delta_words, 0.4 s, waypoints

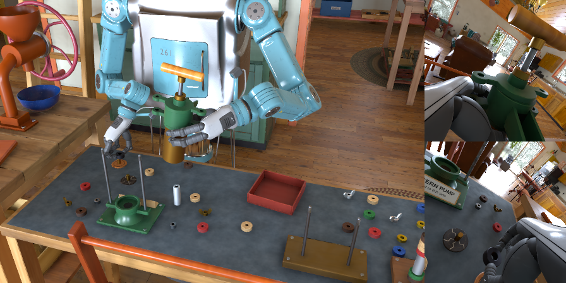R -312 733 1140, 0 100 -1, -71 0 -70, 13, tips 18 27 107, 17 65 108, 7 44 63. L -83 456 829, -92 30 24, 24 -4 97, 46, tips 15 -17 124, 23 -77 125, 5 -79 125. Base. Camera 788, 0 51 86, 100 0 0

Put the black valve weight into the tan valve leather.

R left 25 away 50 cw 12 close 13t500505498i501494497m500500501 L up 3 away 1 tipaway 0 close 14t509459486i499523495m500521494 B500500500
